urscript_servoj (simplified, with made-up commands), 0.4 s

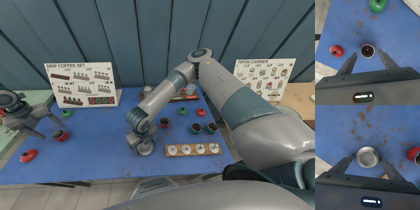R joints 90 10 -111 132 76 -75 98, 348 2 20, -1 0 -100, 42 -91 0, 108. L joints 99 73 -109 111 89 -80 68, 510 464 80, 0 0 -100, 50 -86 0, 82. Torso joints 673. Base. Head -13 49. Camera 131 -15 595, 64 -15 -75, -22 -97 0
right: servoj([1.5687, 0.1797, -1.9299, 2.2990, 1.3285, -1.3065, 1.7190])
right: rq_move(40)
left: servoj([1.7313, 1.2736, -1.8997, 1.9415, 1.5476, -1.3878, 1.1894])
left: rq_move(91)
set_torso([0.673])
set_base([0.000, 0.000, 0.0000])
set_head([-0.2265, 0.8509])

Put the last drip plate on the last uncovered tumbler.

right: servoj([1.5565, 0.1730, -1.9424, 2.2956, 1.3053, -1.3100, 1.7285])
right: rq_move(94)
set_base([0.000, 0.000, -0.0002])
